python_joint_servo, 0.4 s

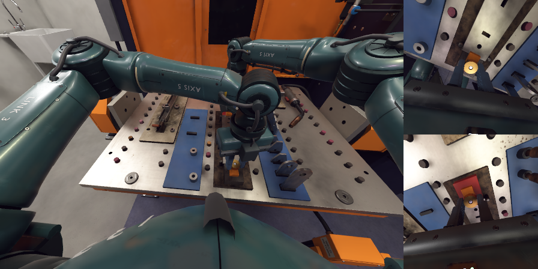R joints 105 6 -114 51 -64 83 47, 593 -67 65, 0 0 -100, -12 -99 0, 27. L joints 101 4 -91 105 -79 87 -66, 321 -66 64, 0 0 -100, 24 -97 0, 26. Torso joints 250. Base. Head 5 45. Camera 110 7 380, 70 6 -71, 9 -100 0
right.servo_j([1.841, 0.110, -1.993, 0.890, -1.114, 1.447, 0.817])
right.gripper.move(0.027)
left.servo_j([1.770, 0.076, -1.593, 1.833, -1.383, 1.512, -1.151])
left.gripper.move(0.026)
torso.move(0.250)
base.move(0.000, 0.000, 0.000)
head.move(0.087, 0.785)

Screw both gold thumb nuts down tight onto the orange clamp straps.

right.servo_j([1.836, 0.110, -1.983, 0.885, -1.123, 1.453, 0.830])
right.gripper.move(0.000)
left.servo_j([1.770, 0.076, -1.594, 1.833, -1.385, 1.512, -1.149])
left.gripper.move(0.000)
head.move(0.085, 0.784)
